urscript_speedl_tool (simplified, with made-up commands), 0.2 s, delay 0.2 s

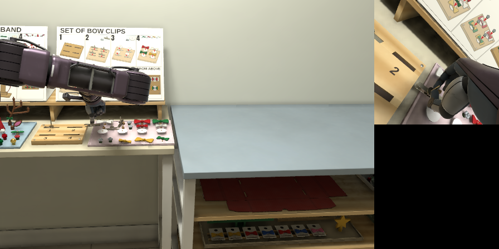R -326 530 1278, 3 100 0, -10 0 99, 0, tips 15 31 90, 16 45 92, 5 36 60, -8 34 53, -18 33 48. Base. Camera 578, 1 38 92, 100 -3 0

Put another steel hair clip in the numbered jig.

speedl(in_tool([0.104, 0.046, 0.008, -0.01, -0.04, 0.06]), a=5)
rq_move(255)
set_thumb([0.000, 0.000, 0.000])
set_index([0.000, 0.000, 0.000])
set_middle([0.000, 0.000, 0.000])
set_ring([0.000, 0.000, 0.000])
set_little([0.000, 0.000, 0.000])
set_base([0.000, 0.000, 0.00])
